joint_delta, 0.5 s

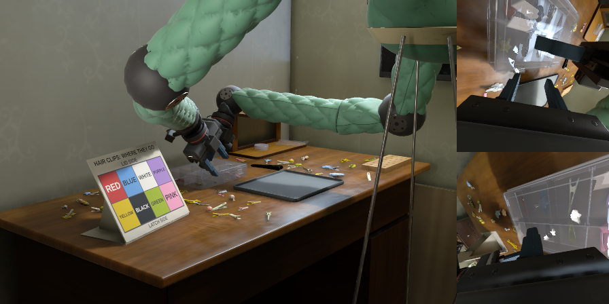R joints 12 23 -2 83 57 -86 12, 743 -361 53, 13 56 -82, -18 -80 -57, 0. L joints 50 3 -85 67 -94 46 -143, 680 -333 66, -16 -66 -73, -15 -72 68, 50. Torso joints 904. Base. Camera -112 1153 450, 45 -87 -20, -89 -46 0

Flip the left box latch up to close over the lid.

R499499498499500498501500 L498505496513490492509501 B500500500
